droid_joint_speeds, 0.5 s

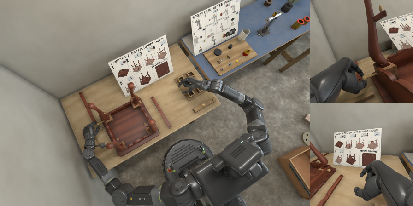R joints 41 45 -32 114 54 -54 59, 533 -121 135, 10 70 -71, 99 -3 11, 20, tips 15 22 124, 15 71 125, 6 43 74, -10 40 66, -21 39 60. L joints 39 57 -25 58 126 -37 -51, 622 491 47, 46 -42 -78, -86 0 -50, 4, tips 16 -33 124, 16 -59 125, 6 -45 63, -10 -43 56, -22 -42 51. Torso joints 216. Base. Camera 239 257 1181, 27 -16 -95, -50 -87 0

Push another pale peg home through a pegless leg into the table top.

[0.00, 0.00, 0.00, 0.00, 0.00, 0.00, 0.00, 0.79, 0.000, 0.000, 0.000, 0.000, 0.000, 0.000, 0.000, 0.000, 0.000, 0.000, 0.000, 0.000, 0.000, 0.000, 0.000, -0.03, 0.01, -0.01, 0.08, -0.02, 0.06, 0.05, 1.00, 0.000, 0.000, 0.000, 0.000, 0.000, 0.000, 0.000, 0.000, 0.000, 0.000, 0.000, 0.000, 0.000, 0.000, 0.000, 0.000, 0.000, 0.000, 0.000]
